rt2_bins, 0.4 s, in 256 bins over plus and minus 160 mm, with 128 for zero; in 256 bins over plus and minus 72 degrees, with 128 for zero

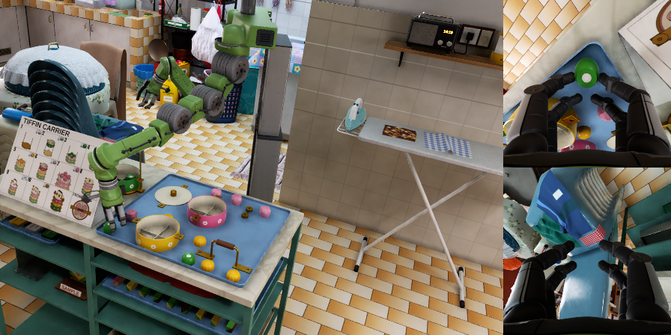R 517 -265 954, 51 -9 -85, -39 86 -33, 35, tips 18 -26 147, 18 25 146, -18 25 146, -18 -26 146. L 418 658 857, -11 -5 -99, 46 -89 0, 31, tips 19 23 147, 18 -24 147, -18 -15 144, -18 14 144. Base. Camera 72 1915 1761, -6 -89 -46, -99 1 11

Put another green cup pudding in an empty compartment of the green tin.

0 128 128 128 128 128 128 183 128 128 128 128 128 128 128 128 128 128 128 128 130 126 196 128 128 129 223 128 128 128 128 128 128 128 128 128 128 128 128 128 128 128
